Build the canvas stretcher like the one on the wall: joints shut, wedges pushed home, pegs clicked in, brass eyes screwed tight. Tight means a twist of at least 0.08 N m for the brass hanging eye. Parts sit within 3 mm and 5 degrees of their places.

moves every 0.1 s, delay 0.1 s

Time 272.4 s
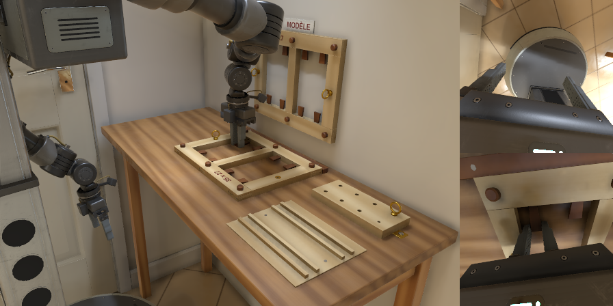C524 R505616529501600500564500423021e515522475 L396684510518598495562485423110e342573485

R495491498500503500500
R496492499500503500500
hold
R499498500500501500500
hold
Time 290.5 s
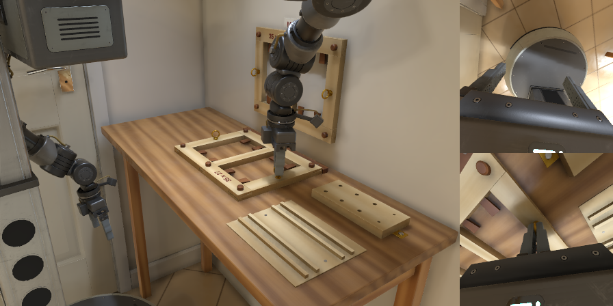C524 R529609467500600500511500401004e544497425 L396684510518598495562485423110e342573485

R500500500500524500500
R500501500500547500500
R500501500500563500500e500508493
R500501500500566500500
R500501500500567500500
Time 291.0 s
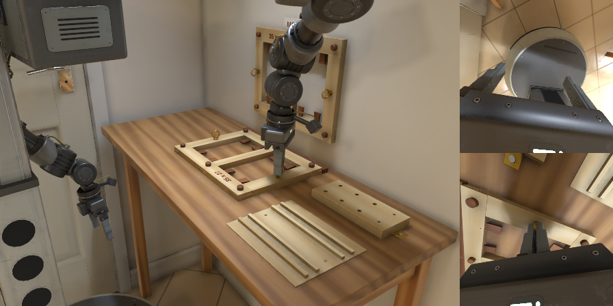C524 R529609467500600500442500419004e544500423 L396684510518598495562485423110e342573485

R500501500500565500500
R500501500500566500500
R500501500500567500500e499509494
R500501500500567500500
R500501500500567500500
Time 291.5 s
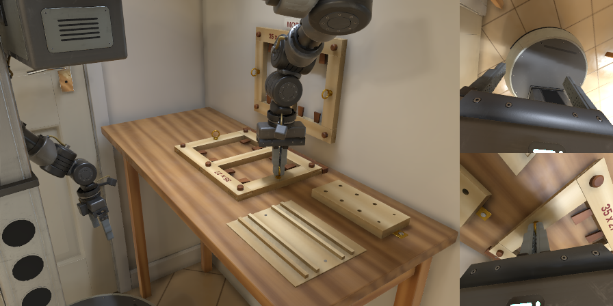C524 R529609467500600500401500513004e543504419 L396684510518598495562485423110e342573485

R500501500500566500500
R500501500500567500500
R500501500500566500500e498508495
R500501500500566500500
R500501500500566500500
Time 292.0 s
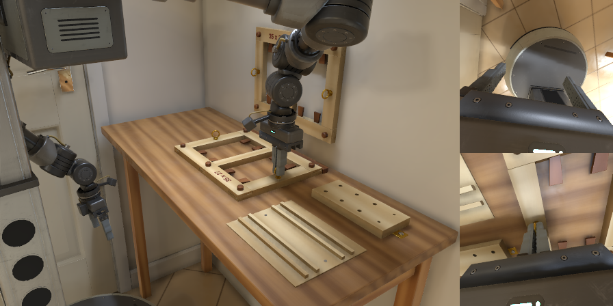C524 R529609467500600500467500594004e542509416 L396684510518598495562485423110e342572485

R500502501500566500500
R500502501500567500500e498509496
R500502501500566500500
R500502501500567500500
R500502501500566500500
